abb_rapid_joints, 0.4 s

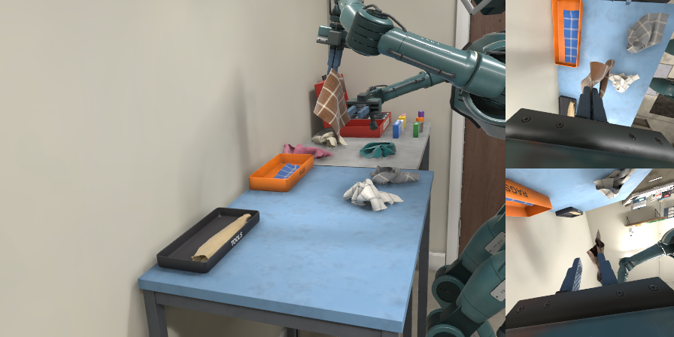R joints 72 69 -89 97 -4 52 76, 465 -181 204, 14 98 -10, -99 14 1, 30. L joints 113 13 -81 79 99 -103 -27, 483 14 364, 21 0 -98, -97 10 -21, 2. Torso joints 372. Base. Camera 125 1398 499, 40 -87 -28, -92 -40 -7
T_ROB_R: MoveAbsJ [72.0,68.8,-89.3,97.0,-4.4,52.3,76.0], vmax, fine, tool0;
T_ROB_R: g_MoveTo 30.2;
T_ROB_L: MoveAbsJ [113.4,12.8,-81.1,79.1,98.7,-103.0,-27.5], vmax, fine, tool0;
T_ROB_L: g_MoveTo 2.2;
Set_torso [371.5];
Set_base [0.0,0.0,0.0];

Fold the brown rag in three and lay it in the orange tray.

T_ROB_R: MoveAbsJ [69.1,64.4,-87.6,100.0,-0.4,46.8,71.8], vmax, fine, tool0;
T_ROB_L: MoveAbsJ [118.4,14.7,-83.2,77.5,103.2,-103.7,-30.3], vmax, fine, tool0;
T_ROB_L: g_MoveTo 0.4;
Set_base [0.0,0.2,0.0];
